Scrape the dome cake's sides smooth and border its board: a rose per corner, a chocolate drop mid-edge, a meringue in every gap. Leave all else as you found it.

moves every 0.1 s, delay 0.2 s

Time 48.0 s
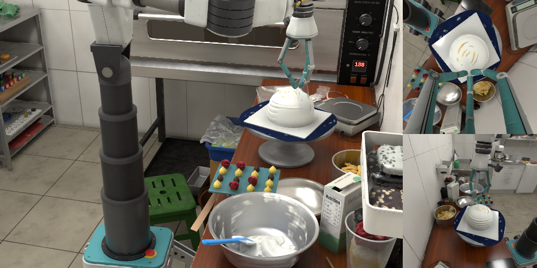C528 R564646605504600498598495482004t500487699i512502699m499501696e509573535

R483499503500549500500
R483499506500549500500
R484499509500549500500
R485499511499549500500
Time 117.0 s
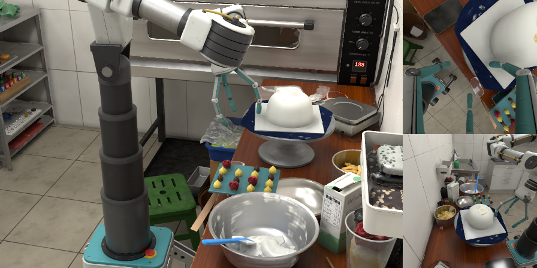C528 R522677622530595492521485403109t500439700i553531700m447531700e508593541

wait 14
R499502502
R499504502
R499506501
R499506501
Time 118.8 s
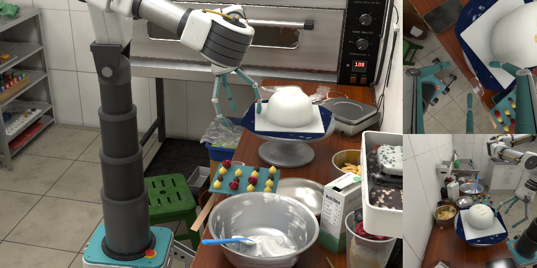C528 R522677622530595492521485403109t500439700i553531700m447531700e508593541

hold
R499502501
hold
Ri500499500
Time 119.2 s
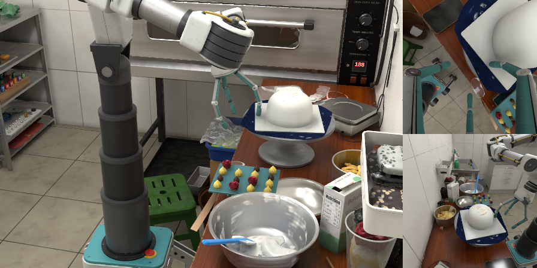C528 R522679622530595492521485403110t500439700i553531699m447531700e507594541

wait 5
R500500500
R499500498500498501500
R499500495500496501500i500499501
R498500491500494501500
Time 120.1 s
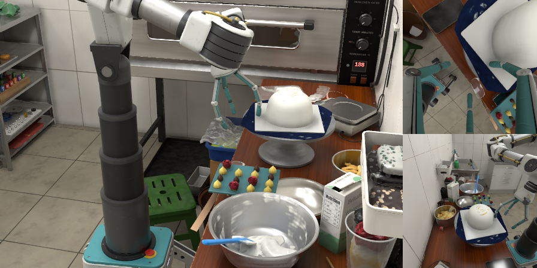C528 R522679622530595491521485404110t500439700i553531699m447531700e507595541

R498500487500492500500
R498501483500490500500
R499501481500487501500
R500500477499485501500
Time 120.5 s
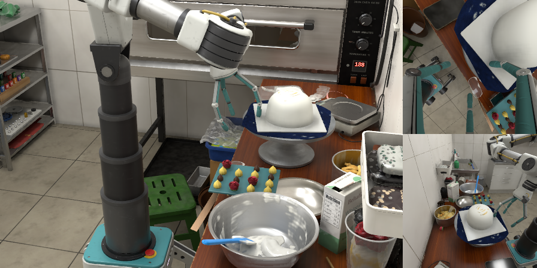C528 R522679619531595494528484405110t500439700i554531700m447531700e506593538

R501500475500484501500
R503500473500482501500
R504500472500481501500
R506500471500481501500i499499500
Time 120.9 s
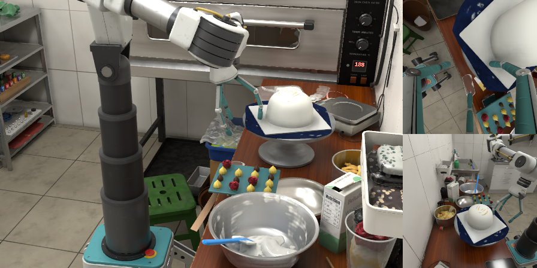C528 R522679612532595498543484411110t500439700i554531700m447531700e502589529

R508500471500480501500
R510500471500480501500i498499500
R511500472500480501500
R513500474500481501500
